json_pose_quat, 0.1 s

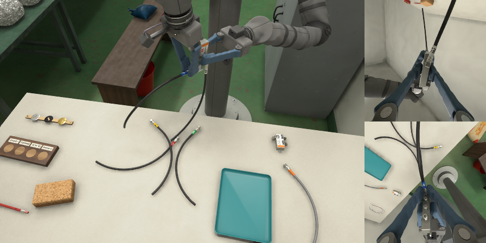R 660 -74 266, -13 11 -99, -65 -76 1, 9. L 631 -46 289, 75 -64 13, 66 75 -9, 16. Camera 1228 13 753, -61 -13 -78, -16 99 -4
{"right": {"position": [0.660, -0.074, 0.266], "rotation": [0.027, -0.934, 0.347, 0.080], "gripper": 0.009}, "left": {"position": [0.631, -0.046, 0.289], "rotation": [0.693, 0.198, 0.628, -0.294], "gripper": 0.016}}

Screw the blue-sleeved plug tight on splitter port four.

{"right": {"position": [0.660, -0.074, 0.265], "rotation": [0.025, -0.934, 0.346, 0.079], "gripper": 0.000}, "left": {"position": [0.626, -0.050, 0.290], "rotation": [0.716, 0.252, 0.607, -0.236], "gripper": 0.000}}
